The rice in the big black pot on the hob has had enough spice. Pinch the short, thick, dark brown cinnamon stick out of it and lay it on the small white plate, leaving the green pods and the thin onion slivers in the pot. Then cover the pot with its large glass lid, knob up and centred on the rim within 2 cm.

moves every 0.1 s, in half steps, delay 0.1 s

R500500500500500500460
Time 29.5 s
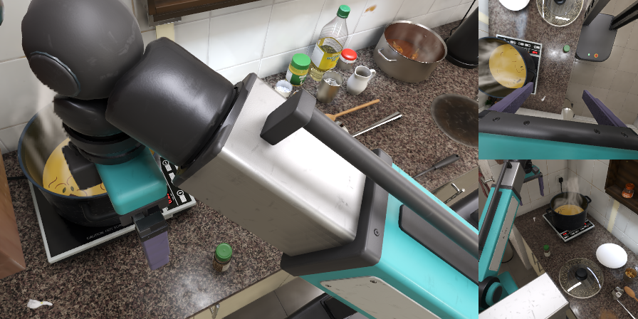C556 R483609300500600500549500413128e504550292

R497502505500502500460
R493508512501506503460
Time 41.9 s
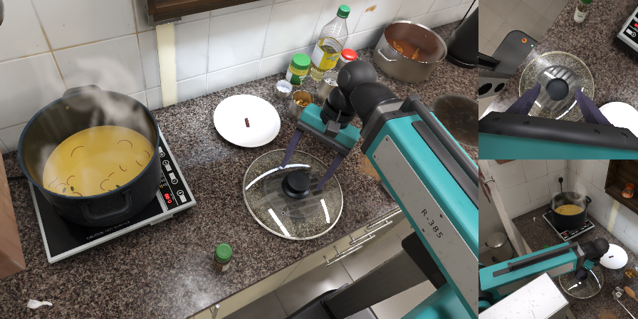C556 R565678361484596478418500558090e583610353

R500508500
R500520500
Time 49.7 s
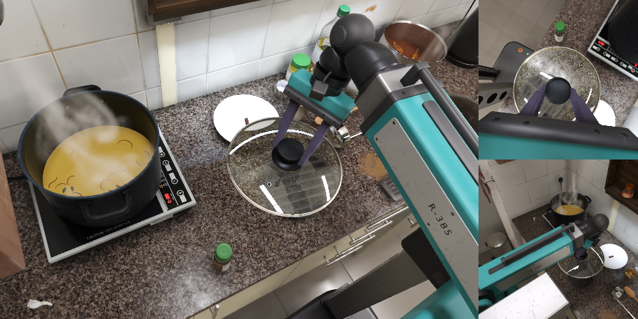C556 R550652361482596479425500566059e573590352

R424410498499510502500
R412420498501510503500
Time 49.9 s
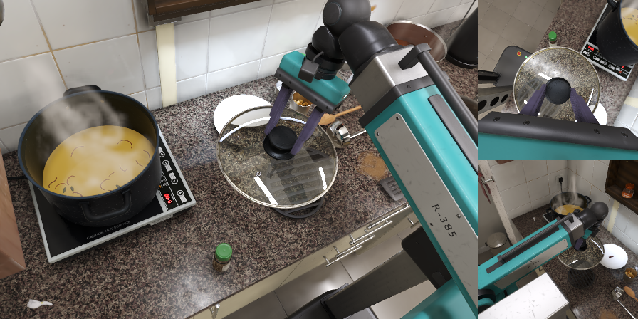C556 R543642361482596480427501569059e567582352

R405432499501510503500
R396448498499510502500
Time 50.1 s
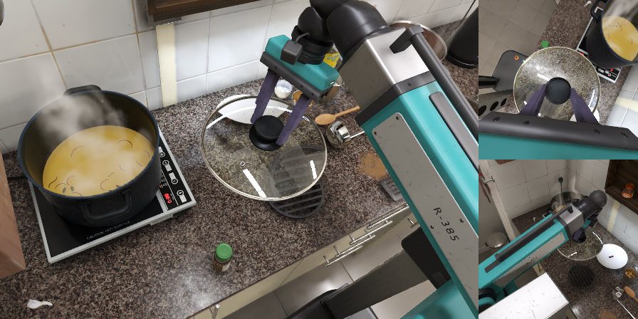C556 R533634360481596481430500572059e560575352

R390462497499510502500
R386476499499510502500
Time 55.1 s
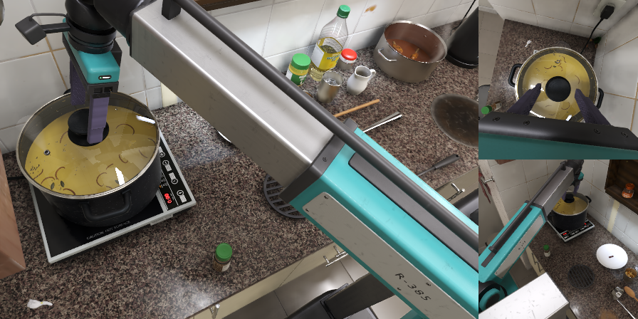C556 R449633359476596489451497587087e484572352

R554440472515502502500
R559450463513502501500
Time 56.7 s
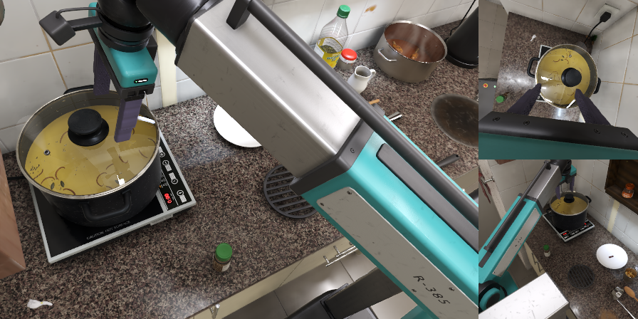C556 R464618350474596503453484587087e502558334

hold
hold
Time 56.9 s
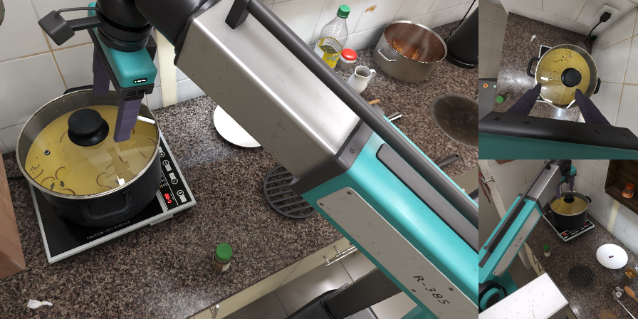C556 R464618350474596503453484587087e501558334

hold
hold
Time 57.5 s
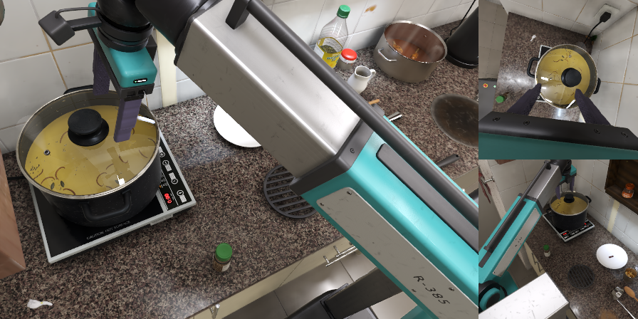C556 R464618350474596503453484587087e501558334

hold
hold
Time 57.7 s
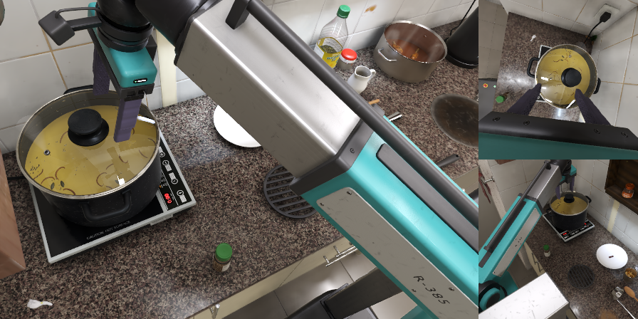C556 R464618350474596503453484587087e501558334

hold
hold
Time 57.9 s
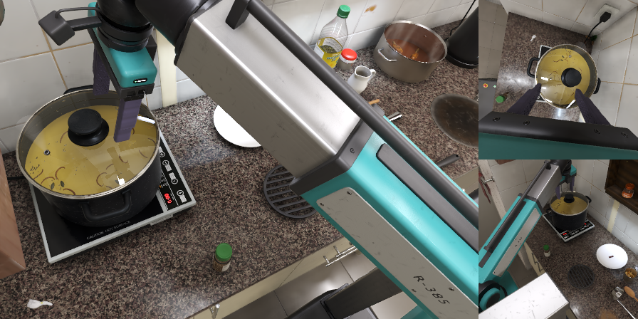C556 R464618350474596503453484587087e501558334

hold
hold
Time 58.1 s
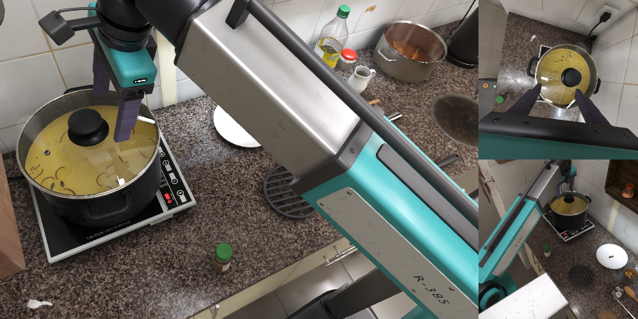C556 R464618350474596503453484587087e501558334

done
